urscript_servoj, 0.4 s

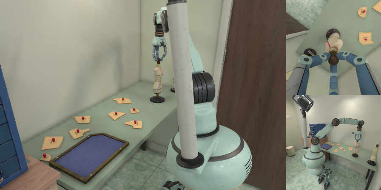R joints 50 39 54 8 81 -65, 399 -470 302, 0 0 -100, 97 23 0, 19, tips 0 -17 146, 15 8 146, -15 10 146. Torso joints 229. Base. Camera -294 755 631, 51 -77 -39, -83 -56 0
servoj([0.8796, 0.6754, 0.9374, 0.1361, 1.4210, -1.1263])
rq_move(221)
set_thumb([0.000, -0.017, 0.146])
set_index([0.015, 0.008, 0.146])
set_middle([-0.015, 0.010, 0.146])
set_torso([0.229])
set_base([0.000, 0.000, 0.0000])

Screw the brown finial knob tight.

servoj([0.8795, 0.6738, 0.9445, 0.1336, 1.4120, -0.2479])
rq_move(247)
set_thumb([0.000, -0.002, 0.139])
set_index([-0.004, -0.003, 0.134])
set_middle([0.005, -0.004, 0.134])
set_base([0.000, 0.000, -0.0001])
